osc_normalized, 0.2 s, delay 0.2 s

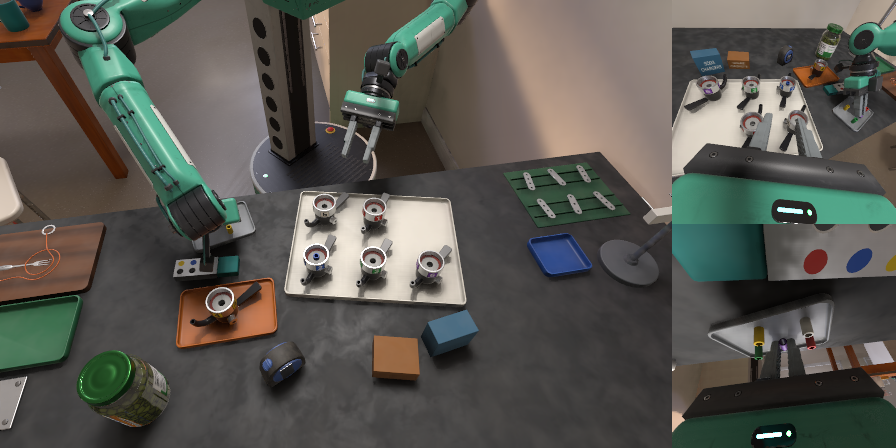R 367 -652 21, -52 32 -79, -53 -85 0, 11. L 552 -400 150, 31 -81 -50, -93 -37 1, 34. Camera 902 -853 655, -41 46 -79, 74 67 0

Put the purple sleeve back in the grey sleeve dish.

[-0.008, 0.001, 0.028, -0.101, -0.156, -0.011, 1.00, 0.000, 0.000, 0.000, 0.000, 0.000, 0.000, 0.37]
